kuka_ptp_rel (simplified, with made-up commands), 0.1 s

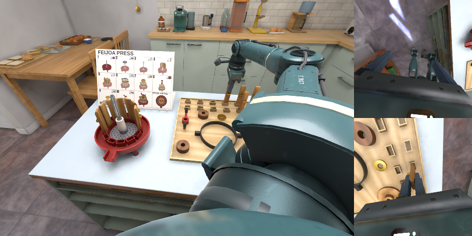R joints 103 87 -113 48 95 -78 -73, 318 -761 115, 5 -9 -99, 55 -83 11, 11. L joints 134 48 -109 102 -60 98 -128, 413 225 341, 0 0 -100, 0 -100 0, 110. Torso joints 376. Base. Head -50 41. Camera 84 -65 512, 49 -58 -66, -76 -65 0

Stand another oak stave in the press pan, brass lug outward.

R: PTP_REL {A1 1.85, A2 0.55, A3 2.02, A4 0.94, A5 -2.65, A6 -2.87, A7 0.42}
R: GRIP(6.2)
